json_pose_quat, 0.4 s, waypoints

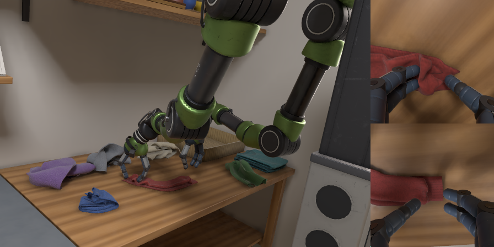R 505 -229 74, 0 0 -100, 0 -100 0, 32, tips 0 -25 145, 12 24 147, -12 24 147. L 617 -38 24, 0 0 -100, 83 56 0, 35, tips 0 27 146, 12 -26 147, -12 -26 147. Base. Camera -266 745 533, 63 -74 -23, -74 -66 13
{"right": {"position": [0.505, -0.229, 0.074], "rotation": [0.000, 1.000, 0.000, 0.000], "gripper": 0.032, "thumb": [0.000, -0.025, 0.145], "index": [0.012, 0.024, 0.147], "middle": [-0.012, 0.024, 0.147]}, "left": {"position": [0.617, -0.038, 0.024], "rotation": [0.001, -0.471, -0.882, -0.001], "gripper": 0.035, "thumb": [0.000, 0.027, 0.146], "index": [0.012, -0.026, 0.147], "middle": [-0.012, -0.026, 0.147]}, "base": [0.000, 0.000, 0.000]}

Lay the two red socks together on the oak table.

{"right": {"rotation": [0.001, 1.000, 0.000, 0.000]}, "left": {"position": [0.617, -0.038, 0.020], "rotation": [0.000, -0.471, -0.882, -0.001], "gripper": 0.036}}
